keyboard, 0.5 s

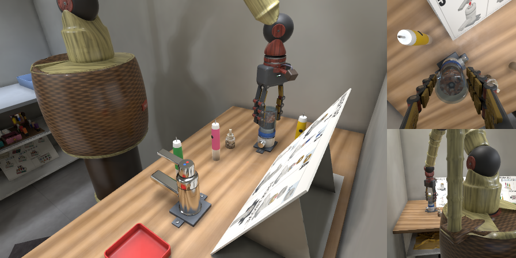R 234 361 716, -1 100 0, -93 0 -37, 63. Base. Camera 477, -3 48 88, 100 6 0

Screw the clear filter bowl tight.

> f1 q31 x13
